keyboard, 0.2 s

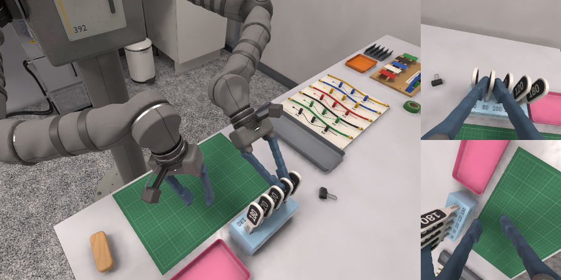R -1 524 288, 33 94 -6, -93 34 16, 38. L 192 491 313, 53 55 -65, -77 -1 -63, 7. Camera 650, 4 74 67, 100 -5 0

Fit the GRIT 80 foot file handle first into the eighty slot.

L> z15
